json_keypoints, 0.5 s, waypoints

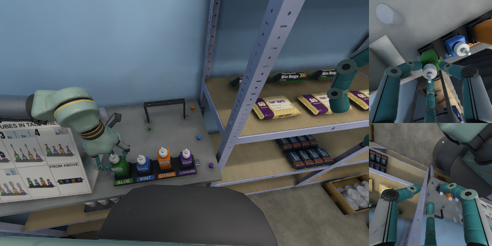R 228 -219 1315, 0 0 -100, -8 100 0, 45, tips 0 -31 147, 26 15 146, -26 15 146. L 330 255 983, 0 0 -100, 23 -97 0, 41, tips 0 29 147, 24 -14 146, -25 -14 146. Base. Camera 102 3 1444, 65 2 -76, 4 -100 0
{"right": {"points": [227.9, -218.9, 1434.7, 231.0, -251.7, 1314.9, 225.7, -187.0, 1314.6], "thumb": [0.0, -30.5, 146.7], "index": [26.4, 15.2, 146.3], "middle": [-26.3, 15.2, 146.3]}, "left": {"points": [330.3, 255.4, 1102.7, 337.2, 225.6, 982.8, 323.0, 285.0, 982.7], "thumb": [0.0, 28.5, 146.7], "index": [24.3, -14.1, 146.4], "middle": [-25.1, -14.5, 146.4]}, "base": [0.0, 0.0, 0.000]}

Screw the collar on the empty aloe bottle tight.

{"right": {"points": [228.0, -219.3, 1434.6, 231.0, -252.0, 1314.7, 225.7, -187.1, 1314.5], "index": [26.0, 15.6, 146.8], "middle": [-25.9, 15.6, 146.8]}, "left": {"points": [330.5, 255.8, 1102.4, 361.8, 254.2, 982.6, 300.7, 257.1, 982.2], "thumb": [0.0, 28.8, 146.8], "index": [24.0, -14.2, 146.4], "middle": [-25.1, -13.7, 146.5]}}
